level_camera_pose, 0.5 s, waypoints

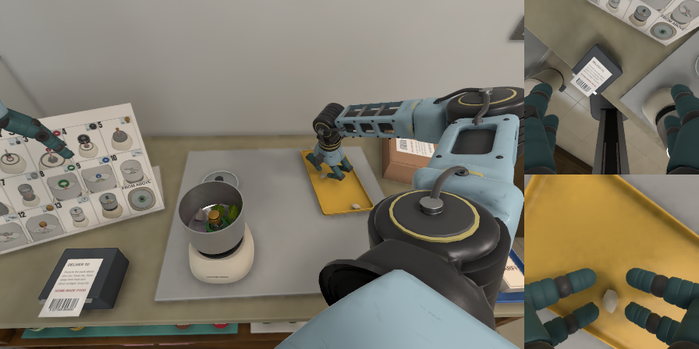R 210 577 564, 19 97 16, 68 -1 -74, 23, tips 19 -20 109, 19 20 109, -19 20 109, -19 -20 109. L -381 276 279, 0 100 0, 69 0 72, 112, tips 19 66 131, 19 -66 131, -19 -66 131, -19 66 131. Base. Head -46 46. Camera 608, 0 72 69, 100 0 0
R552644391519597516568499426023t500500500i500500500m500500500r500500500 L405569320500600500569500572112t500500500i500500500m500500500r500500500 B500500500 E500500

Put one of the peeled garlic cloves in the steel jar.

R552648391519597516567500426023
